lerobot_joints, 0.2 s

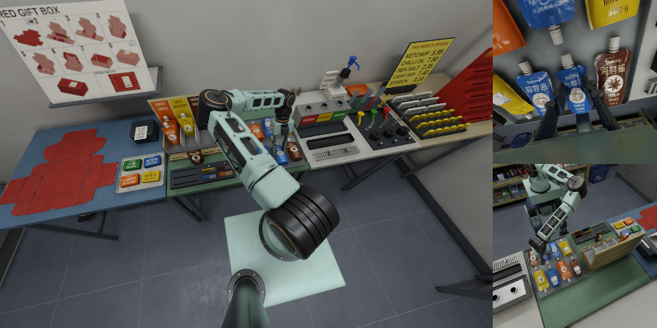R joints -27 86 -69 96 -107 -75 -65, 446 -154 32, -26 0 -96, 3 -100 0, 38. Torso joints 439. Base. Camera -14 121 758, 49 -10 -87, -20 -98 0
{"j1.pos": -27.3, "j2.pos": 86.1, "j3.pos": -69.3, "j4.pos": 96.2, "j5.pos": -106.6, "j6.pos": -75.2, "j7.pos": -64.9, "grip.pos": 27, "t1.pos": 439.0, "forward.pos": 0.0, "left.pos": 0.0, "turn_left.pos": 0.0}

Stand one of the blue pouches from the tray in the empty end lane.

{"j1.pos": -29.2, "j2.pos": 82.5, "j3.pos": -68.8, "j4.pos": 104.3, "j5.pos": -101.2, "j6.pos": -70.4, "j7.pos": -71.7, "grip.pos": 26, "t1.pos": 439.1, "forward.pos": 0.0, "left.pos": 0.1, "turn_left.pos": 0.0}
